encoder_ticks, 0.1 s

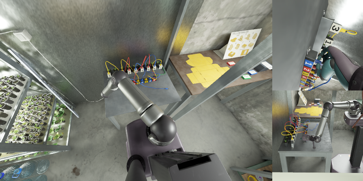R joints -27 86 18 66 70 -82 -108, 627 156 46, 19 -91 -36, 98 18 5, 3, tips 14 35 105, 18 61 108, 6 45 62, -10 43 55, -22 42 50. Torso joints 745. Base. Head -12 58. Camera 10 141 856, 52 -12 -85, -21 -98 0
1746,3030,2253,2794,2844,1119,823,3,14,35,105,18,61,108,6,45,62,-10,43,55,-22,42,50,745,0,0,2048,1907,2708

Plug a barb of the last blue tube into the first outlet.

1732,3007,2264,2802,2859,1101,805,12,16,27,106,17,67,107,6,44,69,-10,42,59,-22,41,54,745,0,0,2048,1907,2708
